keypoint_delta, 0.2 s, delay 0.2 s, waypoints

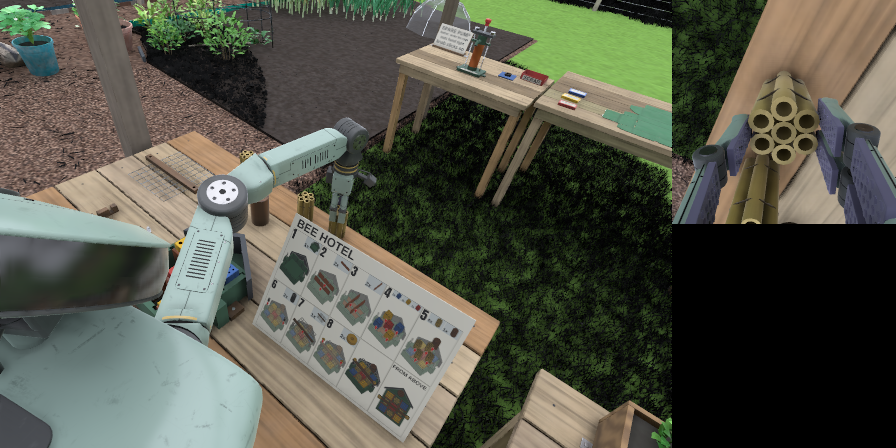R 83 718 828, 0 100 0, -20 0 -98, 49. Base. Camera 821, 7 68 73, 99 -10 0

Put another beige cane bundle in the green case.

R500491500498500495502500505 B500500500
